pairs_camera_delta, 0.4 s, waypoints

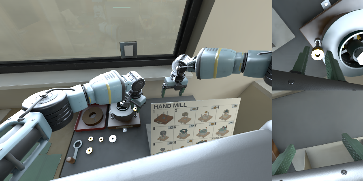R 215 24 645, 1 71 70, 100 -8 6, 98. L -5 106 623, 0 71 71, -76 -46 47, 33. Base. Head -12 45. Camera 1436, 0 -71 -71

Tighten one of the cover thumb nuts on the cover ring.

R: position x=+0 y=+0 z=+0 rotation rx=+0.1 ry=+0.0 rz=-0.1 | L: position x=+0 y=+0 z=+0 rotation rx=+0.0 ry=-5.1 rz=-5.1 grip=+2 | base forward=+0 left=+0 turn_left=+0.0 | head pan=+0.1 tilt=+0.0
